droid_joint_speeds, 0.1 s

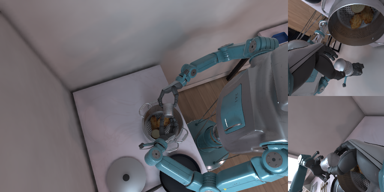R joints 8 31 -29 114 66 -30 71, 417 -33 330, 0 100 0, 94 0 -35, 52, tips 14 14 124, 21 80 125, 4 81 126. L joints 39 23 -34 79 107 -96 152, 416 43 326, 1 -100 4, 74 4 67, 56, tips 15 -11 124, 21 -82 125, 4 -82 125. Torso joints 480. Base. Camera 513 338 1380, 3 -36 -93, -100 -8 0

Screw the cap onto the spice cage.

[0.00, 0.00, 0.00, 0.00, 0.01, 0.00, 0.00, 0.61, 0.000, 0.000, 0.000, 0.000, 0.000, 0.000, 0.000, 0.000, 0.000, 0.03, -0.13, -0.08, 0.03, -0.07, 0.11, 0.10, 0.60, 0.011, -0.148, -0.020, 0.000, 0.101, -0.010, 0.000, 0.058, -0.009, 0.000, 0.000, 0.000, 0.00]
